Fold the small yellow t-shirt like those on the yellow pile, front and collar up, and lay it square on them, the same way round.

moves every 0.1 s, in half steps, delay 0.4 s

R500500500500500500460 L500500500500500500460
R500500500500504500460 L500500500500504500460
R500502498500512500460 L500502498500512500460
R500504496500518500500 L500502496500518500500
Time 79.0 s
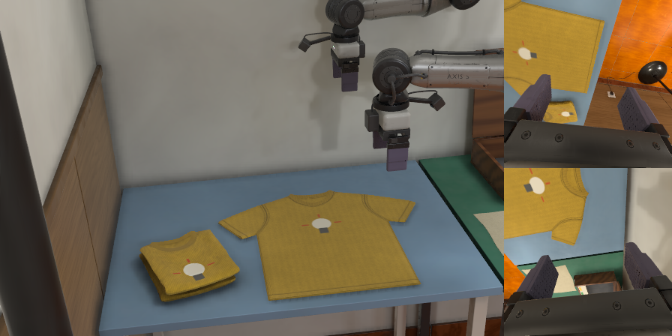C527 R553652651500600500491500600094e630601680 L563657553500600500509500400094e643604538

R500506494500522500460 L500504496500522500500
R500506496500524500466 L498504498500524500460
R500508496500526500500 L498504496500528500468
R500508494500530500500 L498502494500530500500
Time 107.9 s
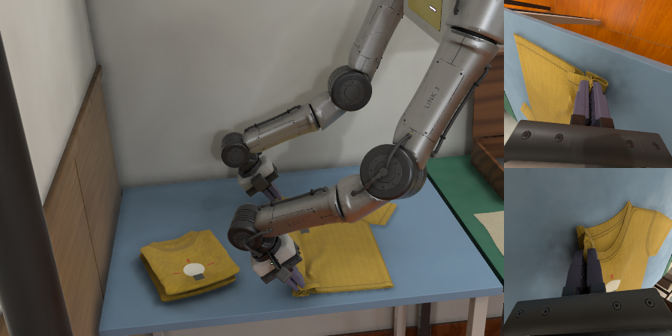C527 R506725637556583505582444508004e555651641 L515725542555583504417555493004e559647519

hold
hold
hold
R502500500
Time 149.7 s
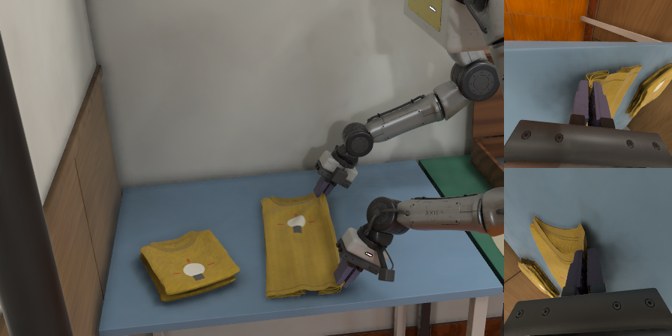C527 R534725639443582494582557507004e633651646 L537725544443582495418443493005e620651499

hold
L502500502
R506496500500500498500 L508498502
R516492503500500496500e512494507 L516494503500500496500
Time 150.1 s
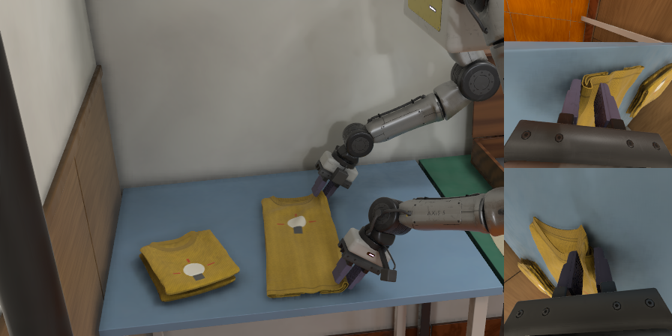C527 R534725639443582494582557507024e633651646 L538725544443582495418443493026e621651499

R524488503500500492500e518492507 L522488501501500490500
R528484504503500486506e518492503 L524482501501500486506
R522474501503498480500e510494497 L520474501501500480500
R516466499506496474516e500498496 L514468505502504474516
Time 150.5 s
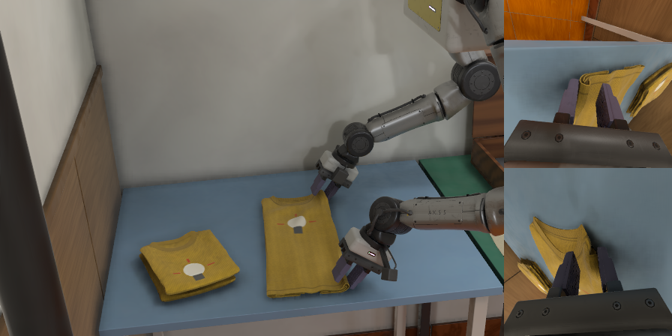C527 R534724639444583495582556507028e634651646 L539724544443582495418443493028e621651499

R510460497508490472500 L504460506500510472500
R504456494510484473525 L497454510496516472520
R503454490510478473500 L489452511494522472500
R501454488510474475517 L483454515494526474512
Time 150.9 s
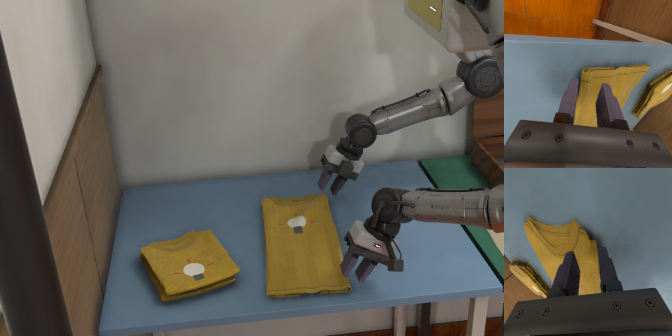C527 R540720639454588495588547509028e637650646 L543720544453588496412453493029e622649496

R499460484509472479500 L475460517495528476500
R497470484509474483500 L475470519497526480500
R499484490505484488500 L483482513499518488500
R500494496502494494500
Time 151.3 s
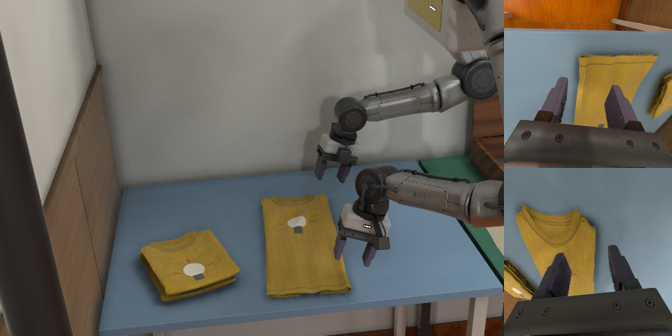C527 R541711638472596497593528523058e634651647 L543711546471596497404471506058e613648491

L502500500
hold
R498500500500498500500 L496500500500500500500
R498498494500490498500 L490498505498506496500
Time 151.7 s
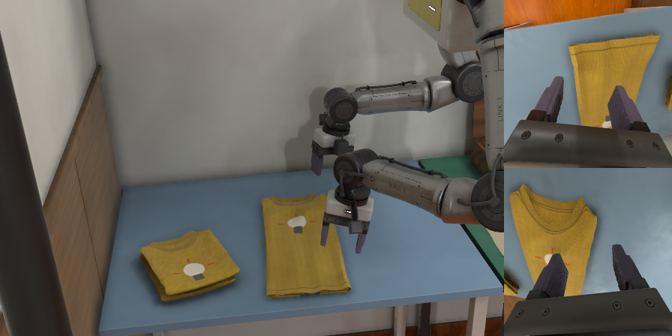C527 R540706635483598498591517537064e629653649 L538705549482598499404483522064e602648491

R499494488502482494500 L483496511496514494500
R499492486504478492500 L477494515496522492500
R497492484504474492500 L475492515499524490500
R499494482505472490500 L473492516499526490500
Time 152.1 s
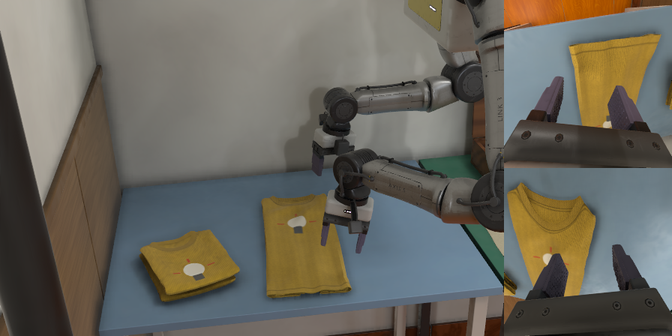C527 R541706635484599498591516539064e629653649 L538705549482598499404483522064e602648491

R499494478505470490500 L473492520498528492500
R497494476502470492500 L469494522498528492500
R499496476502470492500 L471496522498530492500
R498498474502470494500e473508516 L468498526498530494500
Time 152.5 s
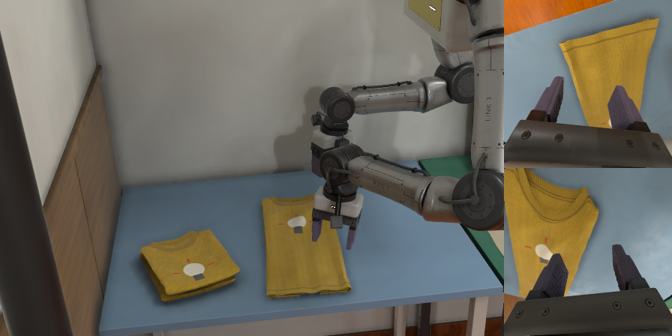C527 R540704632489599499584510554064e625655651 L534704552489599499407490536064e595649492

R498500470502470496500 L468500530498532496500
R496502468500468496500 L466502530498532496500
R498504464500468496500 L466502530498534496500
R496504462500470496500 L464502532500534496500
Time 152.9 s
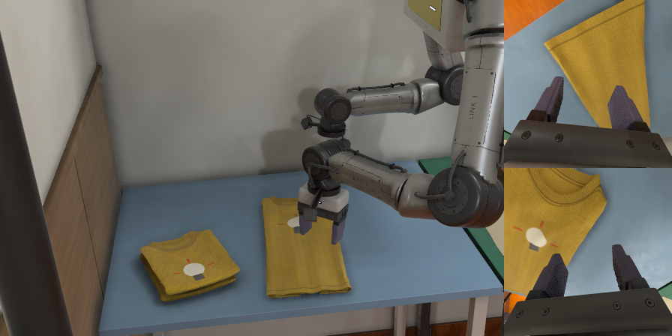C527 R540703627495600500571504571064e620656654 L528703557494600499417495555064e585649495

R496504462500470496500 L464504536500534496500
R494506462500470498500 L464506536500534496500
R496508462500470498500 L466506538500534498500
R496508462500472498500 L468506536500532498500
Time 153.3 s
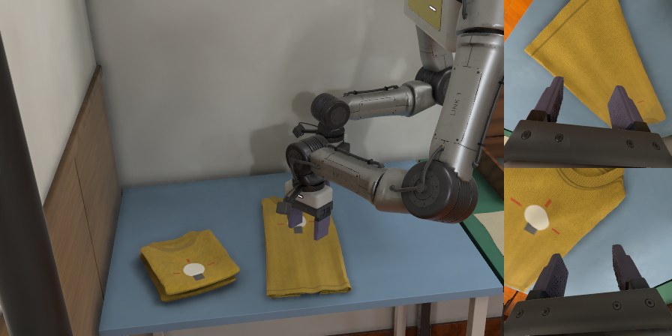C527 R539704620498600500553502585064e615658656 L521704563497600499432498573064e575648500

R496508462500474498500 L470508536500530498500
R494508462500476500500 L472508538500530500500
R496510464500476500500 L476508539500528500500
R496512466498478500500 L480512537500526500500
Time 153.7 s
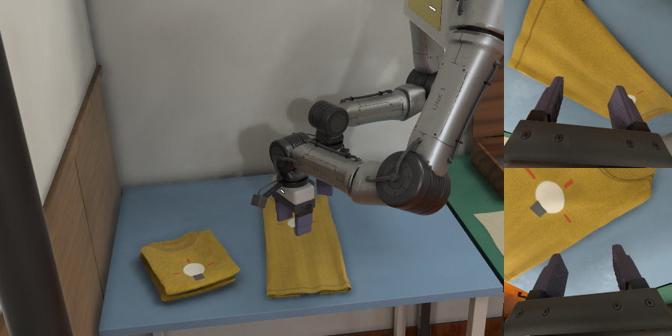C527 R538705612500600500534500594064e609659655 L514705571499600500452500588064e565647507

R496516466498480500500 L482516535500524500500
R496518468500482500500 L482518535500522500500
R498520470500484500500 L484520533500520500500
R498522472500486500500 L486522533500518500500
